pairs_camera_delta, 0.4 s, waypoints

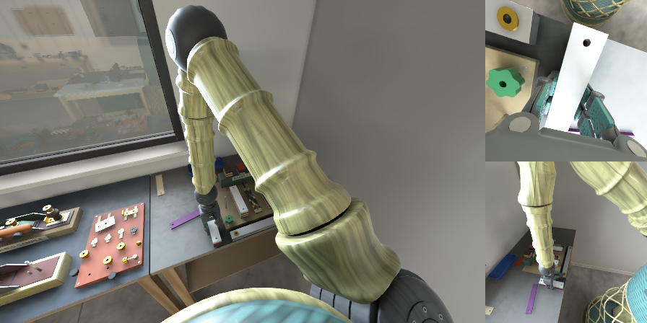R -137 299 825, 0 77 63, -93 23 -28, 35. Base. Camera 756, 0 -77 -63

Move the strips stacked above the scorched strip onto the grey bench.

position x=+0 y=+0 z=+0 grip=+16 | base forward=+0 left=+0 turn_left=+0.0
